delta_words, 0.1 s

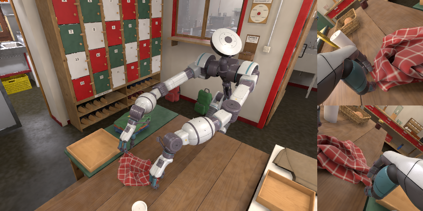R -189 851 878, -1 100 -2, -61 -2 -79, 30, tips 21 33 153, 30 83 155, 6 83 154. L 12 878 660, 6 99 9, 60 -11 79, 35, tips 21 -30 153, 30 -86 155, 6 -86 154. Base. Camera 902, 1 51 86, 100 -2 0

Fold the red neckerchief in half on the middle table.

R near 1 close 1t500500500i500500500m500500500 L left 1 down 2 away 2 ccw 6 open 1t500500500i500498500m500499500 B500500500
